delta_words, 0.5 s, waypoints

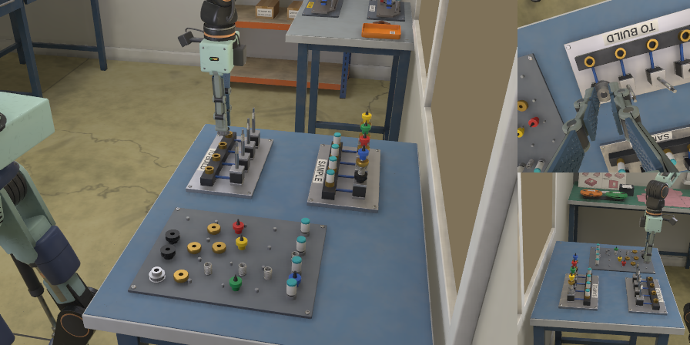R -75 531 1118, 1 100 0, 20 0 98, 17. Base. Camera 673, 0 51 86, 100 0 0

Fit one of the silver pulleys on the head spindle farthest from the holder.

R right 61 up 9 away 152 tipaway 0 close 7 B500500500
